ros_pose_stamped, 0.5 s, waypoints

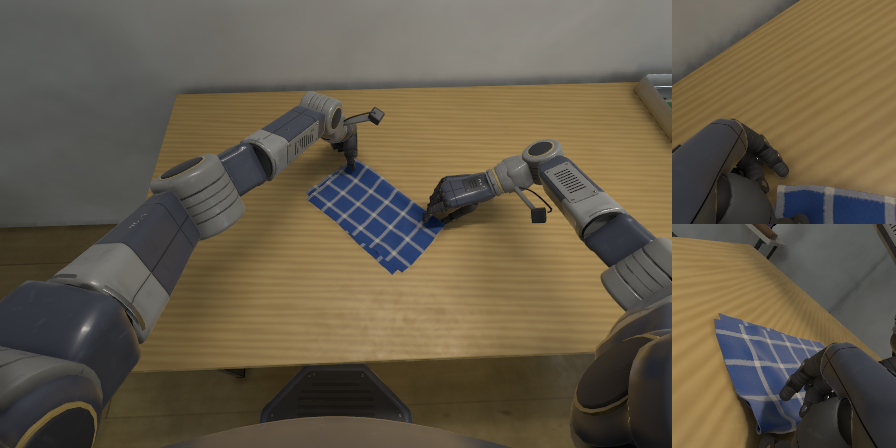R 487 -233 823, -4 32 -95, -10 94 32, 22, tips 15 22 124, 15 74 125, 7 44 70, -10 41 63, -22 39 57. L 666 -46 822, -19 -22 -96, -98 13 17, 24, tips 15 -20 124, 15 -74 125, 6 -44 72, -10 -40 64, -22 -40 56. Base. Head 0 60. Camera 101 -2 1479, 49 0 -87, 0 -100 0
right_pose: {position: {x: 0.4872, y: -0.2333, z: 0.8228}, orientation: {x: 0.053, y: -0.985, z: -0.164, w: 0.010}}
right_gripper: {position: 0.0220}
right_thumb: {thumb_x: 0.0153, thumb_y: 0.0217, thumb_z: 0.1239}
right_index: {index_x: 0.0148, index_y: 0.0738, index_z: 0.1251}
right_middle: {middle_x: 0.0065, middle_y: 0.0437, middle_z: 0.0700}
right_ring: {ring_x: -0.0100, ring_y: 0.0410, ring_z: 0.0627}
right_little: {little_x: -0.0219, little_y: 0.0394, little_z: 0.0569}
left_pose: {position: {x: 0.6664, y: -0.0461, z: 0.8223}, orientation: {x: 0.659, y: -0.737, z: 0.017, w: 0.147}}
left_gripper: {position: 0.0238}
left_thumb: {thumb_x: 0.0151, thumb_y: -0.0200, thumb_z: 0.1243}
left_index: {index_x: 0.0151, index_y: -0.0739, index_z: 0.1253}
left_middle: {middle_x: 0.0064, middle_y: -0.0437, middle_z: 0.0716}
left_ring: {ring_x: -0.0098, ring_y: -0.0399, ring_z: 0.0641}
left_little: {little_x: -0.0218, little_y: -0.0397, little_z: 0.0558}
base: {forward: 0.0000, left: 0.0000, turn_left: 0.000}
head: {pan: 0.000, tilt: 1.050}

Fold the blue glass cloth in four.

right_pose: {position: {x: 0.4886, y: -0.2438, z: 0.8238}, orientation: {x: 0.053, y: -0.988, z: -0.145, w: 0.008}}
right_gripper: {position: 0.0255}
right_thumb: {thumb_x: 0.0153, thumb_y: 0.0182, thumb_z: 0.1240}
right_index: {index_x: 0.0148, index_y: 0.0748, index_z: 0.1251}
right_middle: {middle_x: 0.0065, middle_y: 0.0437, middle_z: 0.0740}
right_ring: {ring_x: -0.0100, ring_y: 0.0400, ring_z: 0.0659}
right_little: {little_x: -0.0214, little_y: 0.0396, little_z: 0.0586}
left_pose: {position: {x: 0.6738, y: -0.0484, z: 0.8232}, orientation: {x: 0.658, y: -0.742, z: 0.044, w: 0.123}}
left_gripper: {position: 0.0250}
left_thumb: {thumb_x: 0.0152, thumb_y: -0.0190, thumb_z: 0.1245}
left_index: {index_x: 0.0151, index_y: -0.0749, index_z: 0.1256}
left_middle: {middle_x: 0.0064, middle_y: -0.0437, middle_z: 0.0733}
left_ring: {ring_x: -0.0098, ring_y: -0.0400, ring_z: 0.0658}
left_little: {little_x: -0.0211, little_y: -0.0392, little_z: 0.0594}
base: {forward: 0.0001, left: -0.0002, turn_left: 0.000}
head: {pan: -0.001, tilt: 1.051}
